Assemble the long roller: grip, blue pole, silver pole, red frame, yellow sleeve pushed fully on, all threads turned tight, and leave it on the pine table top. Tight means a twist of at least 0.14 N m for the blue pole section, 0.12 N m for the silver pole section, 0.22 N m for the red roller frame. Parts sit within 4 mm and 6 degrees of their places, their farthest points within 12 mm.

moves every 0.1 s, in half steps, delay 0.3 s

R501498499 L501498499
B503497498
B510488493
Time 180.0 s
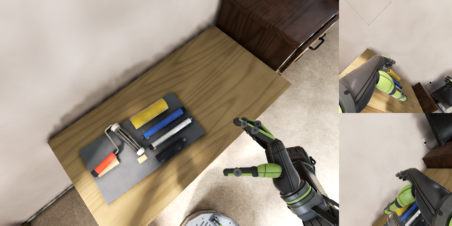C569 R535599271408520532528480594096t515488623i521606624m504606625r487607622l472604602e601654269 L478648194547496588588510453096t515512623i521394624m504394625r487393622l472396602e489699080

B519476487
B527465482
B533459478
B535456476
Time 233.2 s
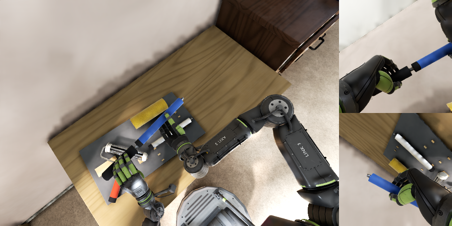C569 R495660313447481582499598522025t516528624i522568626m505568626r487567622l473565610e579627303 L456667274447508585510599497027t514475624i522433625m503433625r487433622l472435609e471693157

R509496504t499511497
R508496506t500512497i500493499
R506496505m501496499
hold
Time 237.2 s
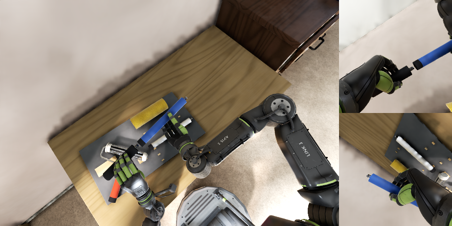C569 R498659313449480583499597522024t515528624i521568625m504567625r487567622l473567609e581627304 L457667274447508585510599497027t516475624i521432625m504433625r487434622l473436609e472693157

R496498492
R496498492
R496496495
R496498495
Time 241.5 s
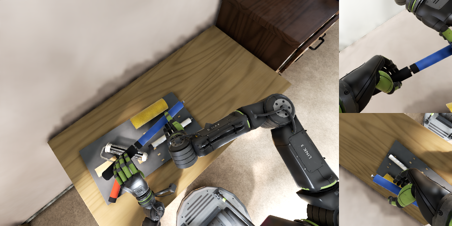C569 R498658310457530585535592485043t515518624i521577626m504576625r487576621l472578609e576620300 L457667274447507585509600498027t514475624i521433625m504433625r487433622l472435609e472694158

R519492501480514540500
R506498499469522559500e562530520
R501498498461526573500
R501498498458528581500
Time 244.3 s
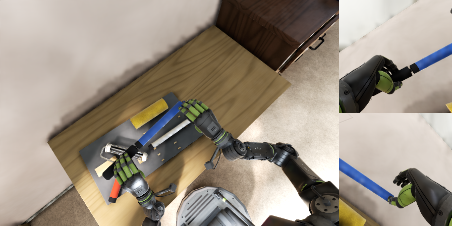C569 R513654315437537568464408516042t515518624i521576626m504576625r487576621l472578609e621693281 L457667275447507585509600497027t515475624i521433625m505433625r488434622l472435609e472693158

R475510517
R484506508
R493502502
L502496497
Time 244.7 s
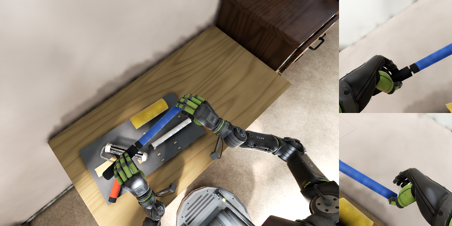C569 R509656320426540553463409518042t515518624i521576626m504576625r487576621l472578609e624689284 L457667275447507585509600497027t515475624i521433625m505433625r488434622l472435609e472693158

R500498500
hold
hold
hold
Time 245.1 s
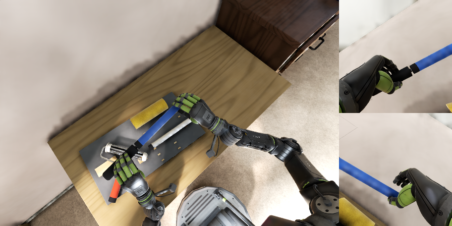C569 R507657322426540553463409517042t515518624i521576626m504576625r487576621l472578609e622689284 L457667274447507585509600497027t515475624i521433625m505433625r488434622l472435609e472693158

hold
Lt507462484l500502500
R501498496e502494507
Re502494507
hold
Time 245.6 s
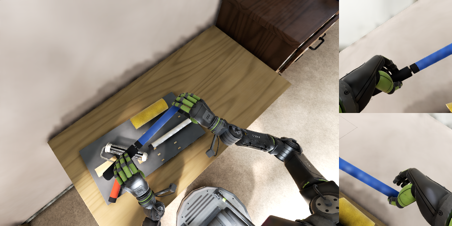C569 R507657322426540553463409517042t516518624i521576626m504576625r487576621l472578609e622689284 L457667274447507585509600497027t515475624i521433625m505433625r488434622l472436609e472693158

hold
R502502501499498502500
R504510505t499504500i500494500m500495500r500495500l500495500
R504512505499498502500
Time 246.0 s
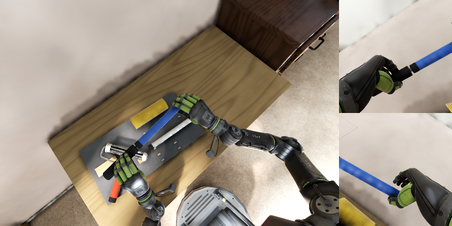C569 R507657321426540553463409517042t516518624i521576626m504576625r487576621l472578609e622689285 L457667274447507585509600497027t516476624i521433625m505434625r488434622l473436609e472693158

R504510505t500504500i500494500m500495500r500495500l500495500
R502504504497500500500t500504500i500494500m500495500r500495500l500495500
Rt500504500i500494500m500495500r500496500l500495500
Rt500504500i500494500m500495500r500496500l500495500
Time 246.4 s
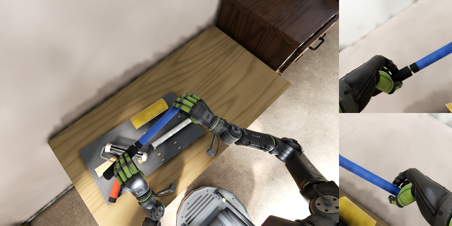C569 R507659322424540552464409518036t515521624i521571626m504572625r487573621l472574609e623690284 L457667274447507585509600497027t516476624i521433625m505434625r488434622l473436609e472693158

Rt500499500i500499499m500495500r500496500l500495500
Ri500499499m500495500r500496500l500495500
Rm500495500r500496500l500495500
Rt500508499i500496500m500500499r500494500l500496500
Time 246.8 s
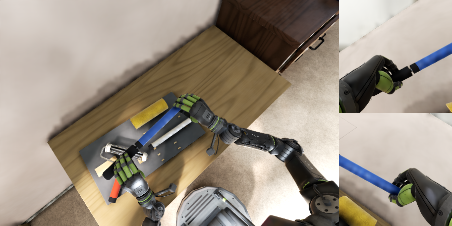C569 R507660323424541551464409519027t515524624i521566626m504566625r487567621l472568609e623690284 L457667274447507585509600497027t516476624i521433625m505433625r488434622l473436609e472693158

Rt502521495i500490498m500498498
Rt503531490i500485495m500495497
Rt503530489i499483494m500491497r501496499
Rt503530489i499481493m500490496l500499500
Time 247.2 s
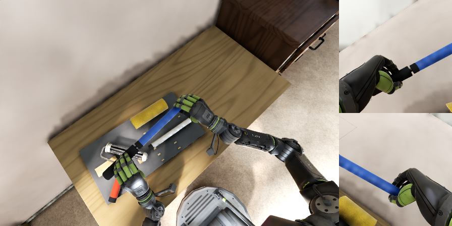C569 R507660323424541551464409519025t515524624i521565626m504564625r487561621l472562609e623690284 L457667274447507585509600497027t516476624i521433625m505433625r488434622l473436609e472693157

Rr501496499
R501498496l500499500 L500498497501500498500
R494500491497504498500 L491502496498502493500
R489504485491508491500 L480508493494506488500
R483506475487510483500 L470514490487510483500
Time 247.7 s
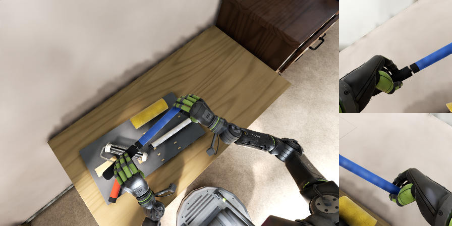C569 R507660323424541551464409519023t515527624i521565626m504564625r487559622l472561609e623690284 L457667274447507585509600497027t516476624i521433625m505433625r488434622l473436609e472693157

R478508469485512479500 L464518488485514479500
R473508466482514477500 L458520486483516475500
R467510464481516476500 L452522487482516474500e468458466
R464510464481516476500 L451524489481516476500
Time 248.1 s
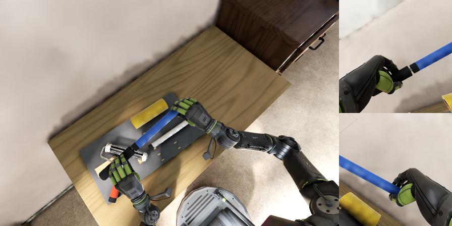C569 R504662320432551552457414528023t515527624i521565626m504564625r487559622l472560609e620688286 L452670273454519587518598489027t516476624i521433625m505433625r488434622l473436609e469691154

R464508464479516475500 L451528489481516476500
R463508466479516475500 L451530489479516475500
R460508466481516476500 L450528491479516475500
R456508468481518476500e399474486 L450530491480516473500
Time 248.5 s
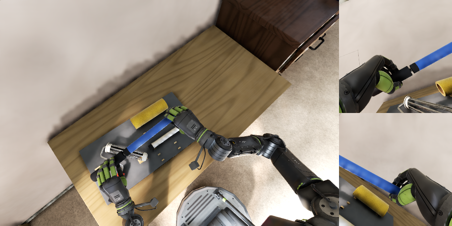C569 R498665313446567551448426543023t515527624i521565626m504564625r487559622l472560609e604687288 L443676271467536588531591474027t516476624i521433625m505433625r488434622l473436609e463682147

R454510469482516474500 L449534492482516474500
R452512470481516476500 L447538491481514476500
R453518473481516476500 L449542492481514476500
R455522477483514480500 L453544493481512479500t505462485
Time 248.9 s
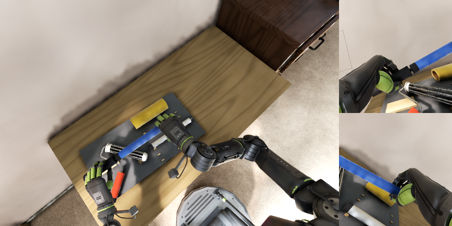C569 R489669305470585544442448562023t515527624i521565626m504564625r487559622l473560609e582683286 L430685269490555583545577454027t516476624i521433625m505433625r488434622l473436609e458674143

R463524483486512482500 L462546494484510481500
R477522488491508489500e466482485 L475534497491506489500
R490518493495504496500t501529489i499480493r500496498e487488501 L487524498495502494500
R498510499498502499500e498490506 L496512499497500498500
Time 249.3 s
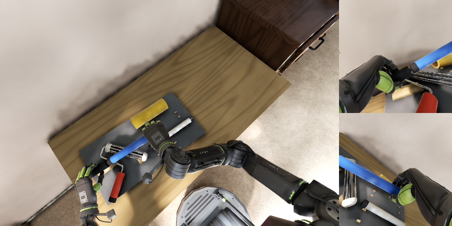C569 R479674299490594533442468575023t516527624i521565626m504564625r487559622l473560609e564677280 L420695267510566575551561439027t516476624i521433625m505433625r488434622l473436609e454669146

R502502501e500490507 L500504500
R503500500e499494504
Rr501498500
hold
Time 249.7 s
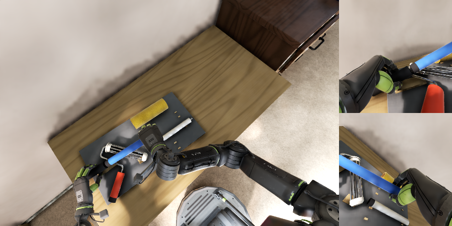C569 R476678297495595530443473578022t515527624i521565626m504564625r487558621l473560609e559674278 L417700267515568572552557436027t516476624i521433625m505433625r488434622l473436609e454670149

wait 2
Rt501525492i500482494m501491497 Lt504471490i499515495m500507498r500503499l500501500
Rt500520494i500484495m501492498r500499500 Lt501490498i499505499m500502499r500501500
Rt500522493m501492497 Lt500501500i500499500m500499500r500499500l500499500
Rt500525492i499482494m500491497 L501502498497500500500t500503500i500497500m500497500r500497500l500497500
Rt501528490i499481493m500490496 Lt500504500i500495500m500495500r500495500l500496500
Rt501530489i499480493 L503500500t499509500i500489500m500489500r500489499l499485500
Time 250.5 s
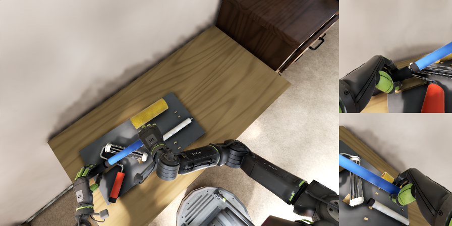C569 R476678297495595530443473578023t516527624i522565626m504564626r487557621l472560609e560673279 L417700267515568572552557436028t516476624i521433625m505433625r488433622l473436609e454670150

Lt499507500m499491500r500491500
Ri498480493 Lt499503500i500496500m499496500r500495500l500491500
Lt500499500i500501500l500498500
hold
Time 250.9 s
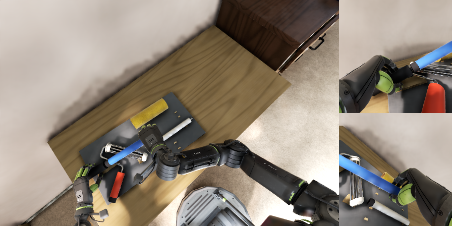C569 R476678297495595530443473578023t515526624i522565626m504564625r487557621l473560609e560673279 L417701266515569571552556435040t516482624i521426626m505426625r488427622l473429609e454669150

Lt500499500
hold
L504496501502500501500t500499500r500502500l500502500
L518490506506498502500t500494500i500503500m500501500
L535484513509496504500t500499500i500501500m500501500
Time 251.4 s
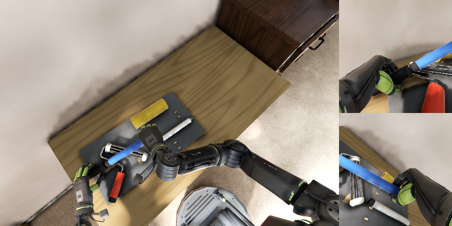C569 R476678297495595530443473577023t515526624i520565626m504564625r487557621l473560609e560673279 L417701266515569571552556435047t515484624i521423626m504422625r488422622l472420609e454669150

L552478523512496507500t500493499i500504500m500502500
L565474530517496507500t500501500i499500500
L577472534519494509500
L584468537522492511500i500499500
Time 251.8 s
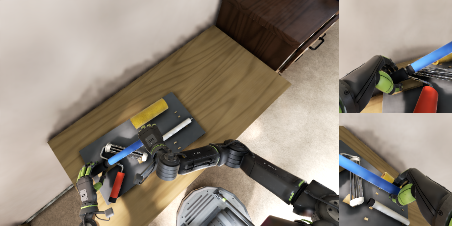C569 R476678297495595530443473577023t515526624i520565626m504564625r487557621l472560609e560673279 L421699269512565575551560439042t515481624i521424626m504423625r488424622l473422609e455671149

L588466539523492512500
L586466538522492511500e553566529
L583466536522492511500e558562535
L580468533522494511500e568562540
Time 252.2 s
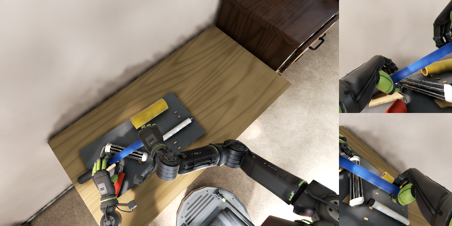C569 R476678297495595530443473578023t515526624i520565626m504564625r487557621l473560609e560673279 L438693277503554584549572451042t515481624i521425626m504424625r488424622l473422609e461681150

L569474531519494509500
L556478526515496506500
L540484517509498504500
L526490509506498502500
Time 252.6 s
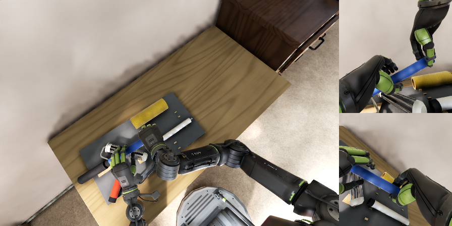C569 R476678297495595530443473578023t515526624i520565626m504564625r487557621l473560609e560673279 L453687284496542591546581464042t515482624i521425626m504424625r488424622l473422609e474695157

L514492505
L508496503502500501500
hold
hold
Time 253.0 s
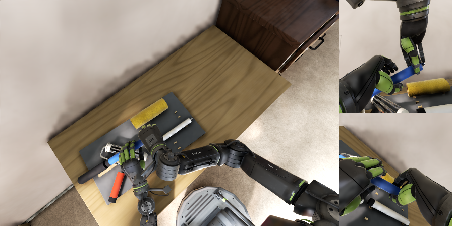C569 R476678297495595530443473578023t515526624i520565626m504564625r487557621l473560609e560673279 L463683289492534594544586473042t515482624i521425626m504424625r488424622l473422609e484702163

hold
Rt500529489 L508500503t500495500i500506500m500505500r500505500l500504500
L511502505499498502500
L509502504t500495500i500506500m500505500r500505500l500504500
L504498501t500496500i500506500m500505500r500505500l500505500
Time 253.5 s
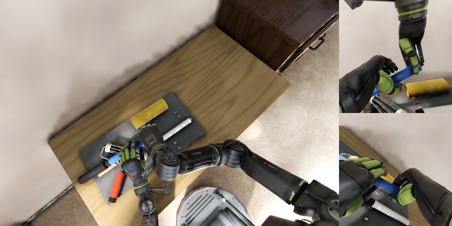C569 R476678297495595530443473578023t515526624i520565626m504564625r487557621l473560609e560673279 L463683289492534594543586473042t515482624i521425626m504424625r488424622l473422609e485703163

Lt500496500i500506500m500505500r500505500l500505500
Lt500496500i500501500m500505500r500506500l500505500
Lt500495500m500505500r500506500l500505500
Lt500493498i500507498m500502499r500506500l500507500
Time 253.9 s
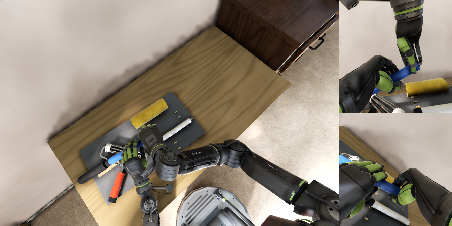C569 R476678297495595530443473578023t515527624i520565626m504564625r487557621l473560609e560673279 L464684290491534593543586473030t515476625i521431626m504431625r488430622l473427609e486703164

Lt501479493i499516495m500505497r500504499
Lt503467486i499522493m500509496r500506498
Lt504464484i499522492m501510496r501507497l500502499
Li499523492l500503499
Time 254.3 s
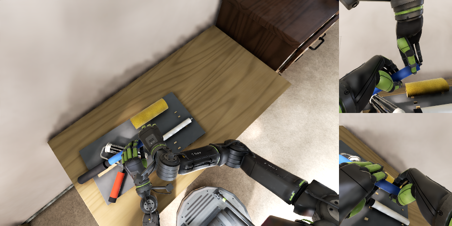C569 R476678297495595530443473578023t515526624i520565626m504564625r487557621l472560609e560673279 L464684290491534594543586473025t515474625i521432626m504434626r487435623l473434609e486703164

hold
R503496500500500500500 Lr500506498l500502500
Rt500522493i500484495m501492497r500501500
Rt500508498i500495498m500497499r500501500
Rt500499500i500501500m500501500l500501500
Rt500497500i499503500m500503500r500503500l500504500
Rt500496500i499505500m500505500r500506500l500506500
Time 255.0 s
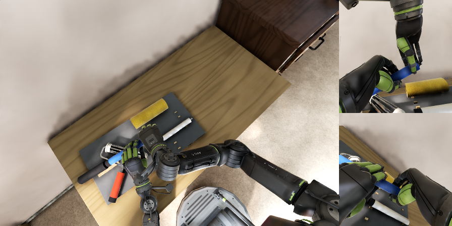C569 R476678297495595530443473578023t515526624i521565626m504564626r487557621l472560609e559673279 L464684290491534594543586473023t516472624i521434626m505434625r487436622l472436609e486703164

Rt500494500i500508500m500509500r499515500l500510500
Rt500495500i501506500m500507500r500516500l500511500
Rt500499500i501503500r501510500l500509500
hold
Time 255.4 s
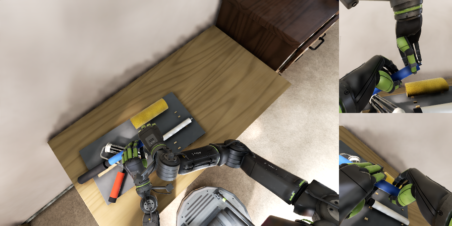C569 R476678297495595530443473578032t515522624i520569626m504568626r487562621l473565609e559673279 L464684290491534593543586473023t515472624i521434626m505435625r487436622l472436609e486703164

Rt500502500
hold
hold
hold
Lm500509497l501503499
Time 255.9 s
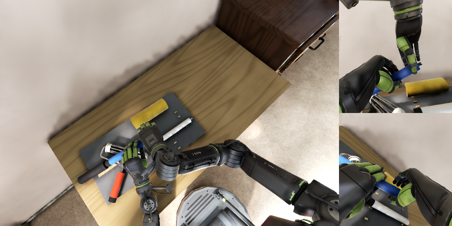C569 R476678297495595530443473578038t515520624i521574626m504574626r488574621l473576609e559673279 L464684290491534593543586473023t515472624i521434626m505435625r487436622l472437609e486703164

R504496501
R515488506
R530478510
R545468516 Lt503464485i500521493r501506498l500501500
R556466521496500502500
R555488523485498507500e547504534 L503498500500500500500
R546516521476494509500e558510535
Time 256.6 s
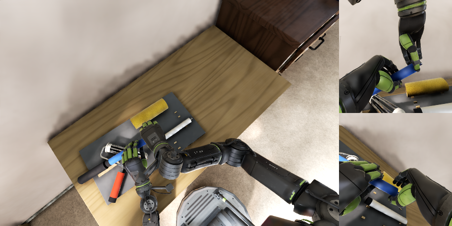C569 R479676298495595530443473578038t515520624i521574626m504574626r488574621l473576609e561673280 L464684290491534593543586473023t515473624i521434625m504435625r487436622l473437609e486703164

R533534516469492512500e558518525 L503496500
R517546510468494514500e548528508
R510554507471494513500
R508556506473494513500
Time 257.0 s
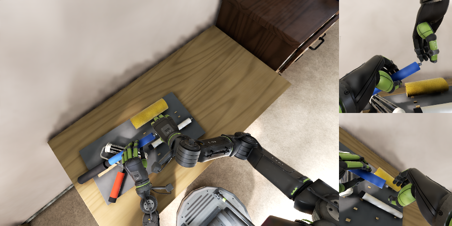C569 R490674303491597520443478579038t515520624i521574626m504574626r488574621l473576609e571674287 L464684290491534593543586473023t516473624i522434626m504435625r488436622l473437609e486703164

R508558503481496509500
R504558501489498505500
R503544500
R501528498
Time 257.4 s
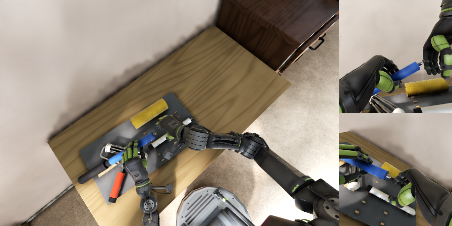C569 R492686304480598497440490579038t515520624i521574626m504574626r488574621l473576609e582682287 L464684290491534593543586473023t516473624i522434626m504435625r488436622l473437609e486703164

R501514498
R501506498
hold
hold
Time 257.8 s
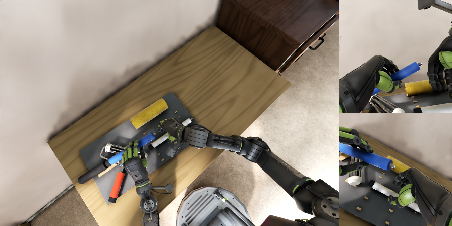C569 R493696304478597492439493579038t515520624i521574626m504574626r488574621l473576609e586687285 L464684290491534593543586473023t516473624i522434626m504435625r488436622l473437609e486703164

hold
R501512498
R501526498
R504534498
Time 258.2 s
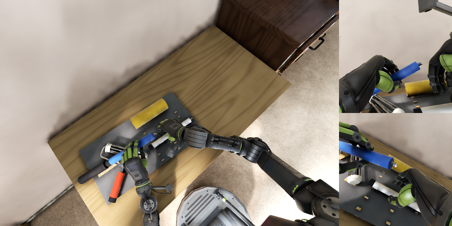C569 R493697304478597492440493579038t515520624i521574626m504574626r488574621l473576609e586687284 L464684290491534593543586473023t516473624i522434626m504435625r488436622l473437609e486703164

R503534500t500506500i500494500m500494500r500495501l500495500
R501528498t500510500r500489501l500490500
R501520498t500505500i500494500m500494500l500496500
R501510498t500504500i500494500m500494500l500495500 Li498522492l501502500
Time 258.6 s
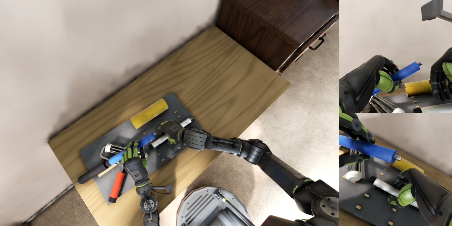C569 R493703304478597492439493579038t515520624i521573626m504573626r488574621l473576609e588689283 L464684290491534593543586473023t516473624i522434626m504435625r488436622l473437609e486703164

Rt500502499i500497499m500498499r500498499l500495500
R502500497t501514496i500492497m500497498r500496499l500495500
Rt502520493i499489496m500495497
Rt502524491i499486496m500494498r500496499l500498499
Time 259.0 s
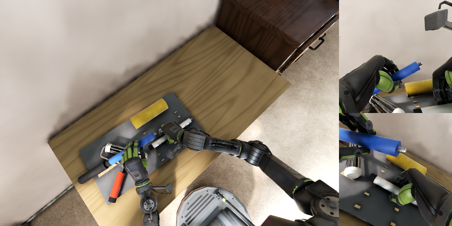C569 R493707304478597492440493579023t515528624i521567626m504566626r488565622l473568609e589691282 L464684290491534593543586473023t516473624i522434626m504435625r488436622l473437609e486703164

Rt503527489i499484495m500493498r500495498
Rt503528488i500483494m500493497r501494498l500497499
Rt503528489i500482494m500492497l500498500
Rt502526490i500483495r501496499
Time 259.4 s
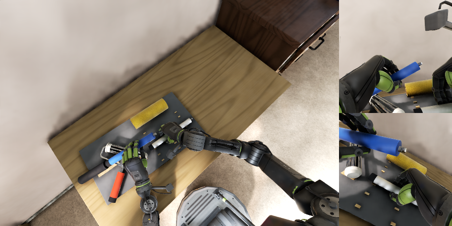C569 R493707304478597493439493579019t516532623i521566625m504565625r487564622l472564609e589691282 L464684290491534593542586473023t516473624i522434626m504435625r488436622l473437609e486703164

Rt502524491i499484495m501493498
R502496497t501521492i499486496m501494498r500497499
R502480497t501519493i499487496m501495498
R501460498t501518494
R504438501503500500500t500517495i500488497m500495499l501499500
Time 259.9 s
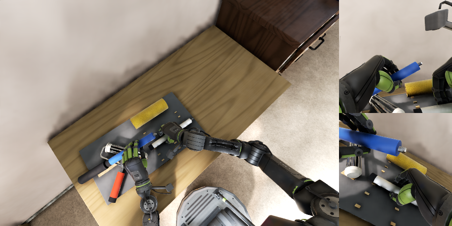C569 R493707304478597492439493579019t516532623i521566625m504565625r488564622l472564609e589691282 L464684290491534593542586472023t516473624i522434626m504435625r488436622l473437609e486703164

R508424503506500499500m500496499l501499500e485468524
R519416509516502499500i500489497e492464529 L498494499501500498500
R529414514525502496500t500516495i499490498m500497499r500498500 L497492500502498497500r501507497
R535418516532502494500t500515495i499491497 L497488500
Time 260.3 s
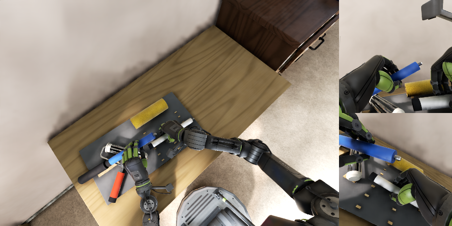C569 R493700304479597493439493579019t516531624i521566625m504565625r488563621l473563609e587689283 L464684290491534593542586472023t516473624i522434626m504435625r488436622l473437609e486703164

R538424516535502493500t499514495m500498499 L496488499502498497500
R540428517534502495500t499513496i500492498l499500500 L496488499
R539430518534502495500t500514496i500492498r500497499 L497490500501498498500
R539432518535502493500t500517495i500491498m500497499l500499500 L498490499501498498500
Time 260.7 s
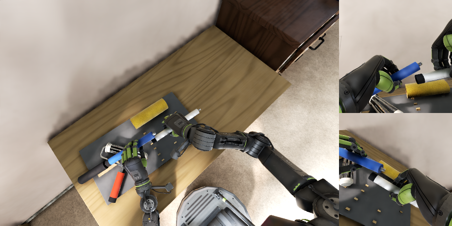C569 R499682308481598510440480578019t516530624i521565626m504564625r488563622l473563609e587681290 L463683290491534594544586474023t516473624i522435626m504435625r488436621l473437609e486703165

R532438514532502494500l500499500 L498490499502498497500
R507458500525502496500t500517495i500489497m500496499
R481484489517500497500
R472500484508500499500
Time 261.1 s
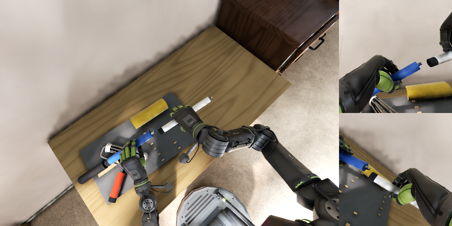C569 R507666313486592535440463571020t516530624i521565625m504565625r487563622l472562609e589674295 L463681291490533594546585475023t516473624i522435626m504435625r488436621l473437609e485702165

R476504485 Lm500508497r500505498l499502499
R487502491t499515495i499491497m500497499l500499500
R496500495t499515496i499491498
Rt499514496
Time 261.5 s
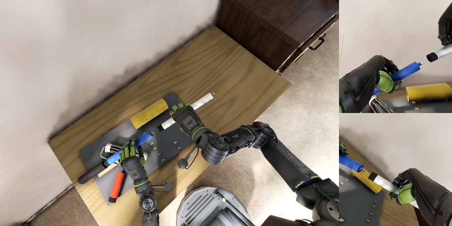C569 R506661313488587547440456566019t516530624i521565625m504564625r487563622l472562609e586672296 L462680291490532594546585476023t516473624i522435626m504435625r488436621l473437609e485702166

hold
Ri500492498
Rt499513496m500498499
Rt499512497i500493498
